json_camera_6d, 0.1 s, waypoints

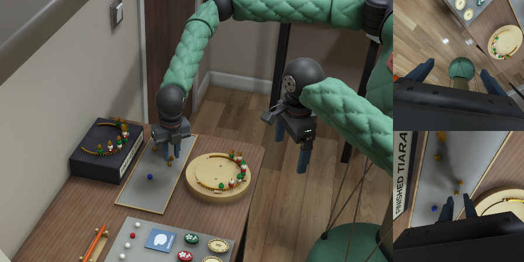R -78 74 1680, -2 78 62, 92 -23 31, 24. L 224 50 1289, -2 79 62, -31 -59 74, 110. Base. Camera 1948, 3 -79 -62
{"right": {"position": [-0.078, 0.074, 1.680], "rotation": [-0.387, -0.578, 0.718, 0.922, -0.228, 0.314], "gripper": 0.024}, "left": {"position": [0.224, 0.050, 1.289], "rotation": [-0.951, 0.171, -0.257, -0.307, -0.592, 0.745], "gripper": 0.110}, "base": [0.000, 0.000, 0.000]}

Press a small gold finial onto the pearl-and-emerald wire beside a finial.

{"right": {"position": [-0.083, 0.075, 1.682], "rotation": [-0.377, -0.578, 0.724, 0.926, -0.213, 0.312], "gripper": 0.024}, "left": {"position": [0.224, 0.050, 1.289], "rotation": [-0.951, 0.169, -0.257, -0.307, -0.592, 0.745], "gripper": 0.110}, "base": [0.000, 0.000, 0.000]}
